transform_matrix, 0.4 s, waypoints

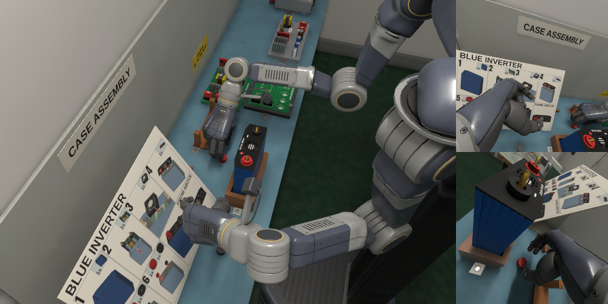R 456 -60 60, -1 0 -100, 17 99 0, 39, tips 15 20 124, 24 74 125, 6 75 125, -10 40 66, -21 39 59. L 406 234 251, 20 -74 -65, -96 -27 0, 32, tips 15 -14 124, 15 -79 126, 6 -44 74, -10 -40 66, -22 -39 60. Base. Camera 253 622 950, 16 -59 -79, -96 -29 2
right matrix: -0.985 0.171 -0.007 0.456 0.171 0.985 0.000 -0.060 0.006 -0.001 -1.000 0.060; gripper: 0.039; thumb: 0.015 0.020 0.124; index: 0.024 0.074 0.125; middle: 0.006 0.075 0.125; ring: -0.010 0.040 0.066; little: -0.021 0.039 0.059
left matrix: 0.175 -0.964 0.200 0.406 -0.622 -0.265 -0.737 0.234 0.763 0.005 -0.646 0.251; gripper: 0.032; thumb: 0.015 -0.014 0.124; index: 0.015 -0.079 0.126; middle: 0.006 -0.044 0.074; ring: -0.010 -0.040 0.066; little: -0.022 -0.039 0.060
base: 0.000 0.000 0.000

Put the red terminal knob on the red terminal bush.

right matrix: -0.985 0.171 -0.004 0.456 0.171 0.985 0.000 -0.059 0.004 -0.001 -1.000 0.056; gripper: 0.037; middle: 0.006 0.074 0.125; little: -0.021 0.040 0.059
left matrix: 0.175 -0.964 0.200 0.406 -0.622 -0.265 -0.737 0.234 0.764 0.005 -0.646 0.251; middle: 0.006 -0.043 0.073; little: -0.021 -0.039 0.059
